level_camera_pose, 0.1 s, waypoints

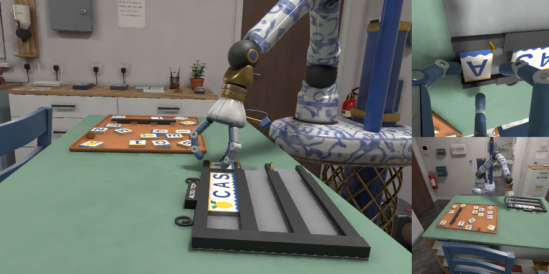R 33 234 715, -22 96 -18, -53 -27 -81, 61, tips 0 -39 141, 34 20 141, -32 19 140. Base. Camera 259, 1 24 97, 100 -4 0
R508558429478596482447473419061t500500500i500500500m500500500 B500500500

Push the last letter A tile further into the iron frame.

R508558414478596483448474419061t500502498m500500501
